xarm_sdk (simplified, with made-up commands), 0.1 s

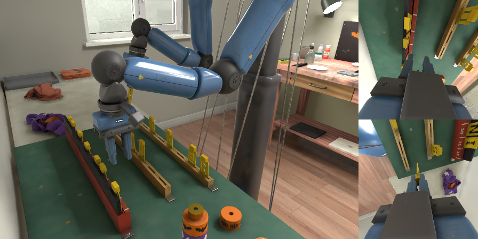R 361 -252 195, 23 -3 -97, 97 0 23, 11. L 586 164 156, -2 0 -100, -100 0 2, 29. Base. Camera 773 703 515, -51 -75 -42, -83 56 1
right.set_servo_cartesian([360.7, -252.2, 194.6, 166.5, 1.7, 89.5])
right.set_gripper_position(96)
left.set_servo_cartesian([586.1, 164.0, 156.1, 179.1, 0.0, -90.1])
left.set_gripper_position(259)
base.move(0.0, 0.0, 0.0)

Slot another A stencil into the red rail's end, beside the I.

right.set_servo_cartesian([408.3, -255.9, 209.7, 164.4, 1.7, 89.5])
right.set_gripper_position(0)
left.set_servo_cartesian([566.8, 128.6, 154.5, 179.1, 0.0, -90.1])
base.move(0.1, 0.0, 0.0)
